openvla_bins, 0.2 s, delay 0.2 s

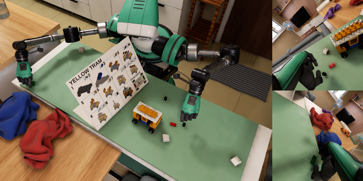R -610 -44 1299, -9 63 77, 25 76 -60, 24, tips 16 20 106, 16 74 107, 6 43 75, -10 40 66, -22 39 60. L 232 126 1081, 0 63 78, 37 -72 58, 6, tips 18 -32 106, 18 -62 107, 7 -43 74, -10 -40 66, -21 -40 59. Base. Camera 1017, 0 -62 -78

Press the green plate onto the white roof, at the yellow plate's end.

129 130 131 128 128 128 64 128 128 128 128 128 128 128 128 128 128 128 128 128 128 128 128 128 128 128 128 128 15 128 128 128 128 128 128 128 128 128 128 128 128 128 128 128 128 128 128
